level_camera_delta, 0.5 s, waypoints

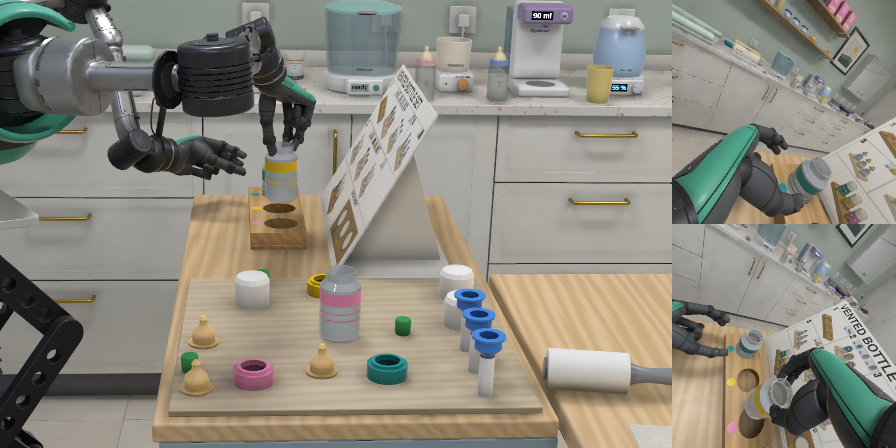R -82 479 1851, 0 100 0, 55 0 84, 34, tips 15 22 124, 23 72 125, 6 72 125, -10 43 56, -22 42 50. L -167 552 1987, 93 36 9, 10 1 -100, 66, tips 15 -6 124, 24 -87 126, 6 -87 125, -10 -40 66, -22 -39 60. Base. Camera 642, 1 32 95, 100 -2 0

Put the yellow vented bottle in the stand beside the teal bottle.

R493519555501500500485t501519495i499490498m500490497r500500500l501500500 L500500500500500500501t500500500i500500500m500500500r500500500l500500500 B500500500
